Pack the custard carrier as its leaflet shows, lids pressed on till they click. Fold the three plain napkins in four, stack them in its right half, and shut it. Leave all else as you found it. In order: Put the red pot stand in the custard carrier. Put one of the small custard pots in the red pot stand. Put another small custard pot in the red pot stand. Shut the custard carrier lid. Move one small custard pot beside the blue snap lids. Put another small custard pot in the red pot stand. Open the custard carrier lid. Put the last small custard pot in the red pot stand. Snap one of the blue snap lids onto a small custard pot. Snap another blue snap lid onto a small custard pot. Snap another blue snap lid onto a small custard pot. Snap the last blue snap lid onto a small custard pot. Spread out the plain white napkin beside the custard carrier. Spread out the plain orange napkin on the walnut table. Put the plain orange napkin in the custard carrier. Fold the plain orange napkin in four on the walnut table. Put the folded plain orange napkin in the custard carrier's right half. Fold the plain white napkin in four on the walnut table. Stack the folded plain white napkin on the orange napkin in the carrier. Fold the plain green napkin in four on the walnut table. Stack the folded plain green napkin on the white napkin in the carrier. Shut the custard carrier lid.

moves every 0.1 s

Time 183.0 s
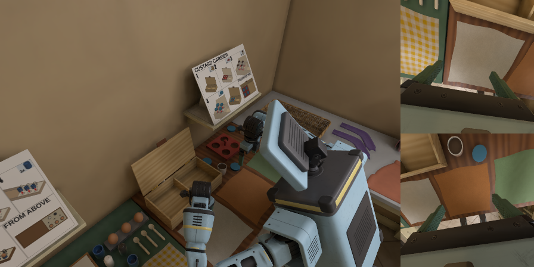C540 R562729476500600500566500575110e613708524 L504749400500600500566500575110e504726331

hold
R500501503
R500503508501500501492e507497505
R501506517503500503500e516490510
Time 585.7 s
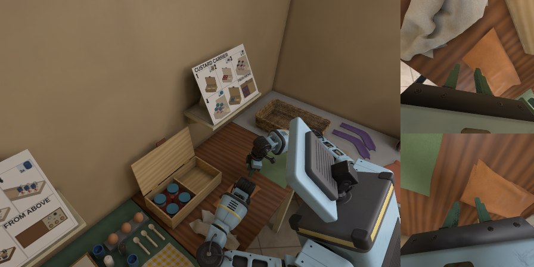C540 R568764483484599502493501400036e651721508 L546765426492599515510486599034e513726351

R488500500498516496500 L505500506497516503500
R488499501498516496504 L504500505498516504503
R489499501498516496500 L505500505498516504500
R489500500498516495505 L505499505497515504500
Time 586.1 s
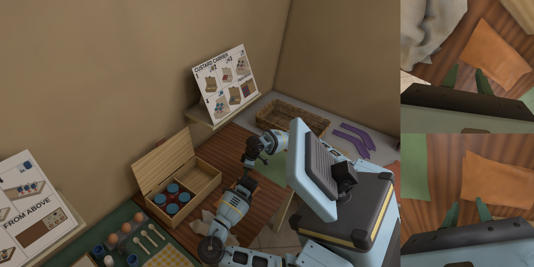C540 R563764483492600502468499405041e643721505 L548765428490599513535491593039e514725356

R489500499498516495500 L504499505497515504500
R489500499498516496500 L505500506498516503500
R488500499498515496500 L505501506498515503500
R488500497499514496500 L506500507498514503503
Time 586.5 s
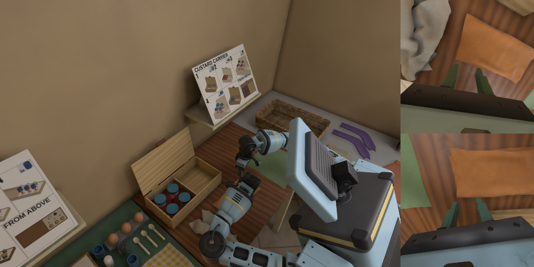C540 R558764482499600499446499416041e635720500 L550765431488599512556497583039e515724360

R487501494499512497500 L507501509498511503500
R487502492499509498503 L509502511499508502500
R486503489499506499500 L511503513499505501500e505497514
R485504487500504499500 L512504514500503501500
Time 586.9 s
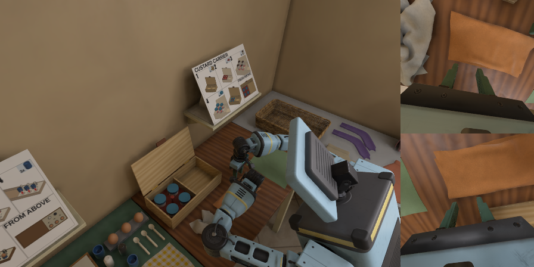C540 R552765478502600498436500423044e628720496 L554766436487598511565500576042e517723366

R485504486500502500500 L512504515500502500500
R485504485500502500500 L512504516500502500503
R485504485500502500500 L512504516500502500500
R486504485500502500503 L512505515500502500500
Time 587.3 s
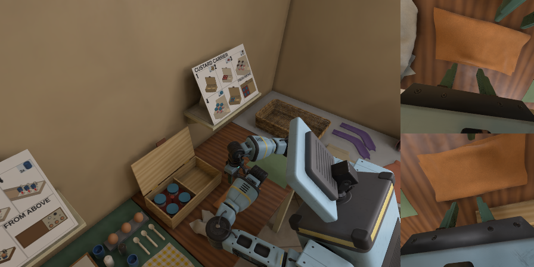C540 R546767472503600498434500425045e621720490 L560768443487598512567500574045e521723374

R488504487 L510504513
R489503489500501500500 L509503510500501500500
R492502493499501500500 L506502507
R496501496 L503501505
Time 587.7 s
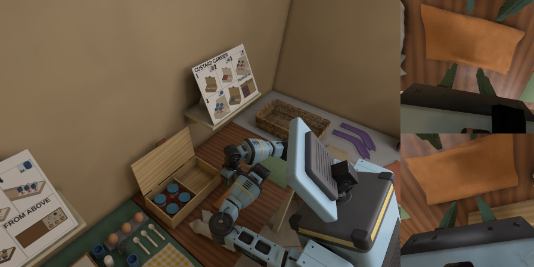C540 R542768467503600497432500426047e616721485 L563769447487598512568500573045e524724379

R498501498
L501500501
R500500500
hold
hold
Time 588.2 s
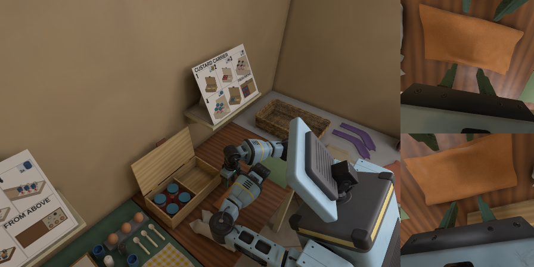C540 R541768467503600497433499426047e616721485 L563769448487598512568500573045e525724380

R501502499 L499502500
R501505498 L499505501499500499500
R501509498500499499500 L499509503498499498500
R502512497 L498512504498498497500
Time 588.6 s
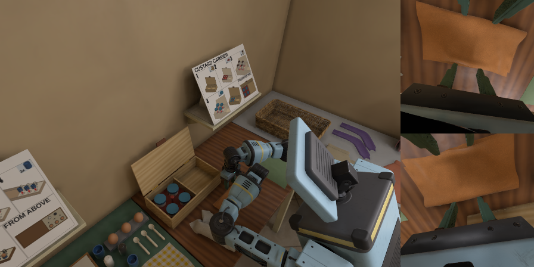C540 R542771466503600497433500426047e616722484 L563772449489599510567500574045e525726380

R502513496500499499500 L498513504498498497500
R502513496499499499500 L498513503498499497500
R502513496499499499500 L498512503498499498500
R502513497499499499500 L498512503498498498500
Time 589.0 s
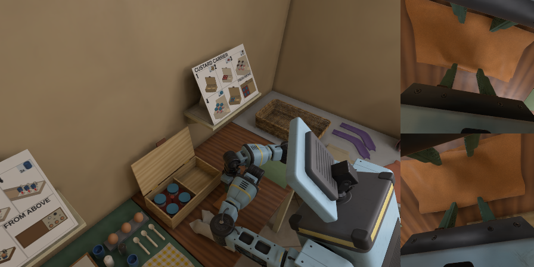C540 R543777464505600496434500425047e616725484 L562777450493600506565500576045e526729380

R501510497 L499510503498499498500
R500507498500499500500 L499508502e501500501
R500505499500499500497 L499505501
R500503500 L499503500
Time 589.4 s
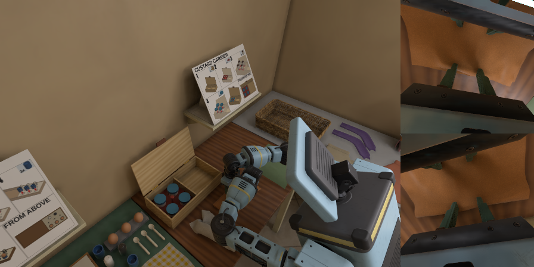C540 R543780464505600496435500424044e616727484 L562780451494600505565500576045e527730381

hold
R500500500 L500500500
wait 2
R500500500500500500503
hold
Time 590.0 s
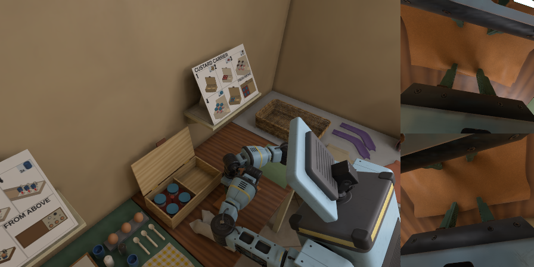C540 R543780464505600496435500424046e616727484 L562781451494600505565500576045e527730381

hold
R500500500500500500497
R500502500 L500502500
R500503500 L500503500
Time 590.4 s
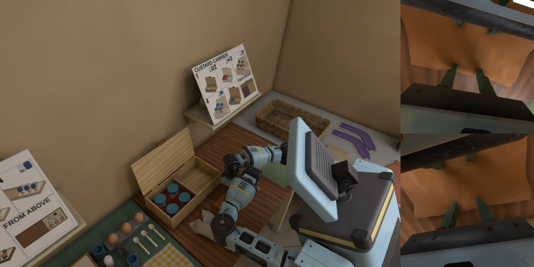C540 R543780464505600496435500424044e616727484 L562781451494600505565500576045e527730381

R500504500 L500504500
R500504500 L500504500
R501504500 L500504500
R501505500 L500504500
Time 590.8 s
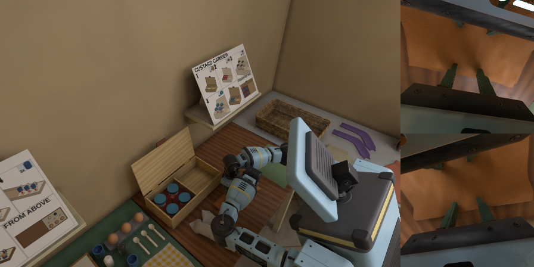C540 R543781464505600496435500424043e616728484 L562782451494600505565500576045e527731381

R500505500500500500503
L500505500
R501505500500500499500
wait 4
R501505500500500499492 L500504500500500499492
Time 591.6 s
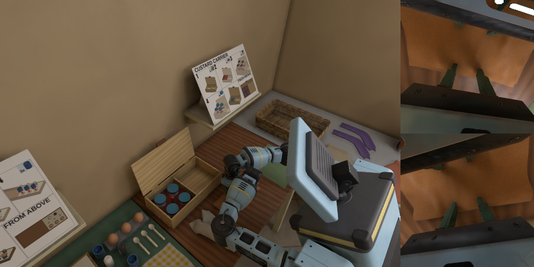C540 R543781464505600496435500424046e616728484 L562782451494600505565500576045e527731381

hold
R501504500
hold
R501504501500500499493 L500504500500500500494
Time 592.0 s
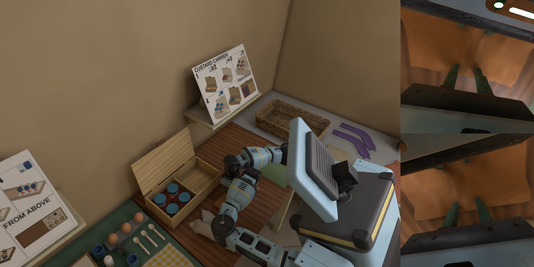C540 R543781464505600496435500424038e616728484 L562782451495600505565500576038e527731381

hold
R501505501
hold
R501505501500500499493 L500504500500500500492
hold
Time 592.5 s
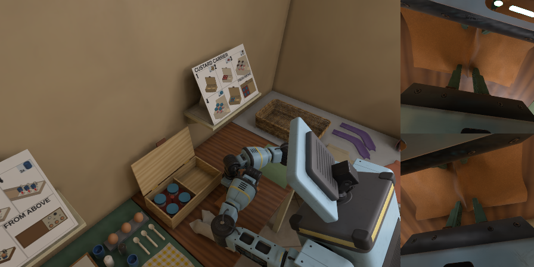C540 R543781464505600496435500424025e616728484 L562782451494600505565500576025e527731381

R501504501
hold
R501505501500500499492 L500504500500500500493
hold
hold
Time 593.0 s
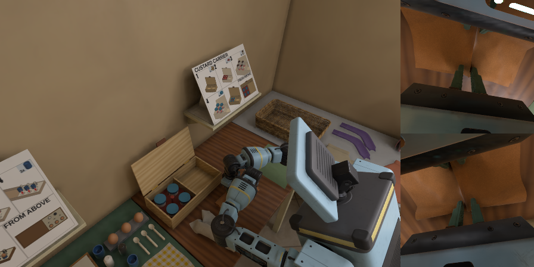C540 R543781464505600496435500424018e616728484 L562782451494600505565500576018e527731381

hold
R501504501500501499493 L500504500499500499493
hold
R501505501
hold
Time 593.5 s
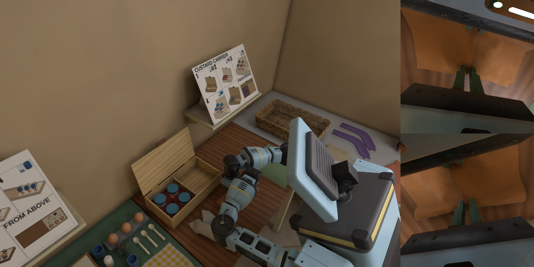C540 R543781463505600496435500424012e616728484 L561782451495600505565500576012e527731381

R501505501500500499494 L500504500500500500494
R501505501500500499494 L500504500500500500494
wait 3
R500504500
hold
hold
R500505500
hold
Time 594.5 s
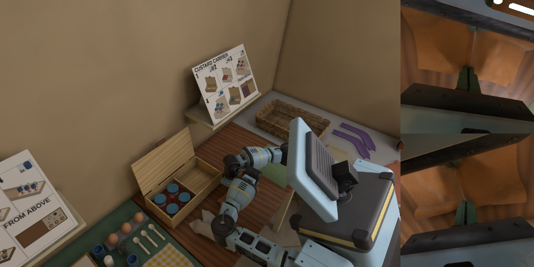C540 R543781464505600496435500424003e616728484 L562782451494600505565500576003e527731381

hold
hold
L500505500
R500504500
L500504500
hold
R500505500
hold
hold
hold
hold
R500504500
hold
hold
R500505500
hold
hold
hold
R500504500
hold
hold
R500505500
hold
hold
hold
hold
R500504500 L499505500
hold
L500504500
R500505500
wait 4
R500504500
hold
hold
R500505500
hold
hold
hold
L499505500
hold
hold
R500503500 L500504500
L500503500
R500502501 L500502500
hold
L500502500500500500495
R500501500
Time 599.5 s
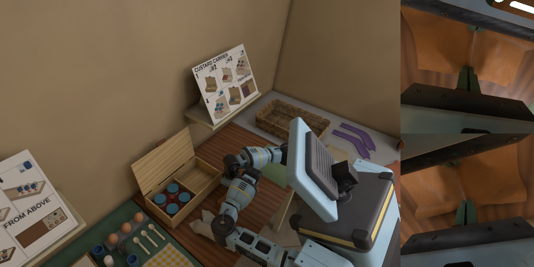C540 R543781464505600496435500424002e616728484 L562782451494600505565500576003e527731381

hold
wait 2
R500500500 L500500499
R500498500 L500499499
R500495500 L499495500
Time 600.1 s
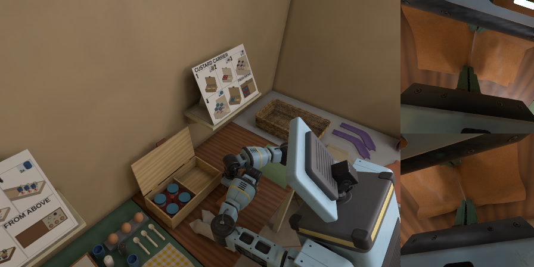C540 R543781464506600496435500424002e616727484 L562782451494600505565500576002e527731381

R500492500 L500492500
R500490500 L500490500
R500489501 L500489500
R500489501 L500489500
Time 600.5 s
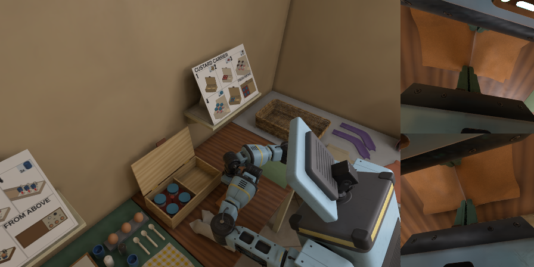C540 R543776464506600496435500424002e616725484 L561777451494600505565500576002e526729381

R500489500 L500489500
R500489500 L500490500
R500491500 L500491500
R500494500 L500493500
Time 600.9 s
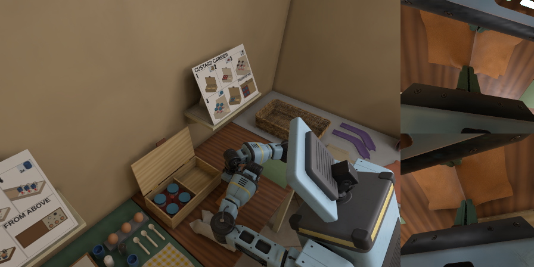C540 R543772464506600496435500424002e616723484 L561773451494600505565500576002e526727381

R500496500 L500496500
hold
hold
L500500500
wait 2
R500499500 L500498500
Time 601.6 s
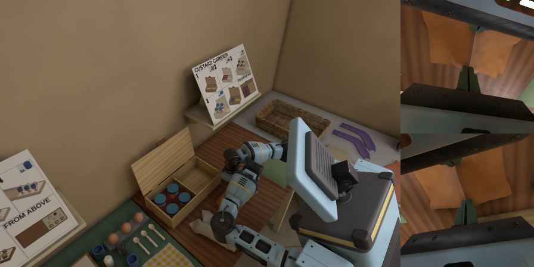C540 R543771464506600496435500424002e615722484 L561772451494600505565500576002e526726382

R500497500 L500496500
R500493500 L500494500
R500490500 L500492499
R500489500 L500489499
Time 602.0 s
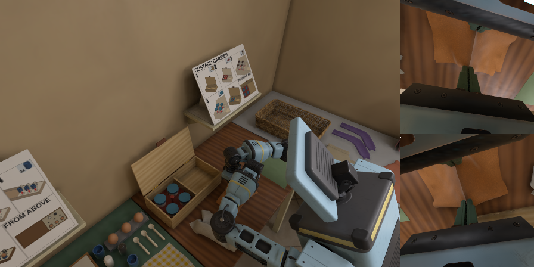C540 R543768464506600496435500424002e615721484 L561769450494600505565500576002e526725382

R500489500 L500488500
R500488500 L500488501
R500488500 L500489500
R500489500 L500489500
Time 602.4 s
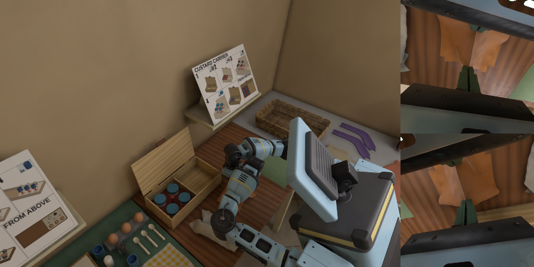C540 R543763464506600496435500424002e615718484 L561764450494600505565500576002e526723382

R500491500 L500490500
R500493500 L500493500
R500496500 L501496500
R500498500
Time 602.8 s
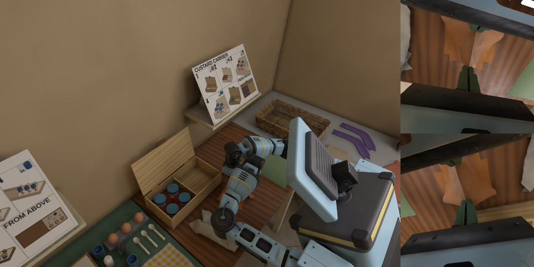C540 R543760464506600496435500424002e615717484 L562761451494600505565500576002e526721383

hold
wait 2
L500501500
R500501500 L499503500
L499505500
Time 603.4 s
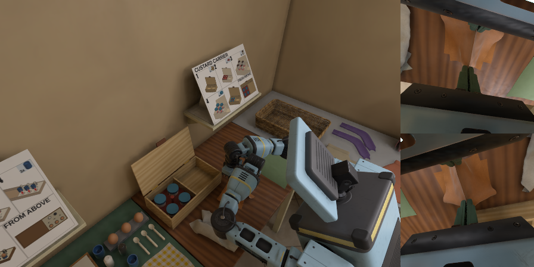C540 R543760464506600496435500424002e615717484 L561761451494600505565500576002e526721382

R500502500 L500507500
R500502500 L500508500
R500502500 L500508500e499501499
R500502500 L500508500
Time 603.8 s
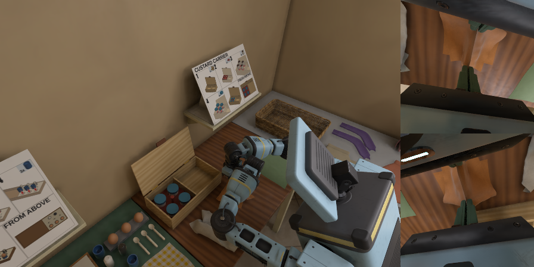C540 R543761464506600496435500424002e615717484 L561765451494600505565500576002e526722382

R500502500 L500507500
L500506500
L500504500
hold
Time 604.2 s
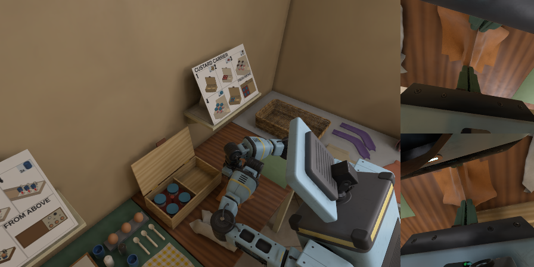C540 R543761464506600496435500424002e615718484 L561767451494600505565500576002e526724382

hold
L500500500
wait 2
R500499500 L500498500
R500497500 L500496500
R500495500 L500493500
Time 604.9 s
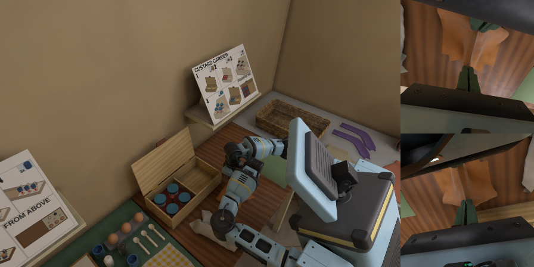C540 R543761464506600496435500424002e615717484 L561766451494600505565500576002e526723382

R500493500 L500490500
R500490500 L500487500
R499489500 L501485500
R499488500 L501483500e499483500
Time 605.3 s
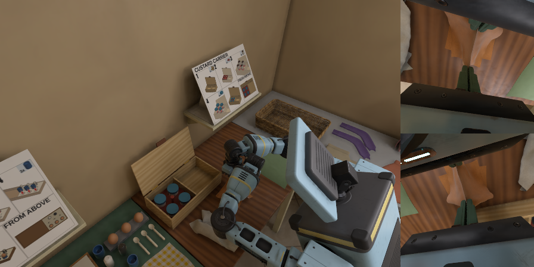C540 R543756464506600496435500424002e615715484 L561760451494600505565500576002e526721382

R500487500 L500483501501500501500e498476498
R500486500e501487500 L499484501e499481498
R500486500e502483500 L500485500501500501500
R500485501 L500485500502500502500
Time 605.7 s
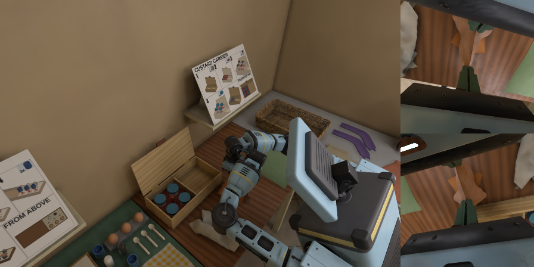C540 R543750464505600496435500424002e615710484 L561753451493600507565500576002e526712382

R500484500 L500485500503500503500
R500484500 L500486500502500503500
R500485500e500487498 L499486500502500503500
R500485500e501483498 L500486501503500503500e500487498
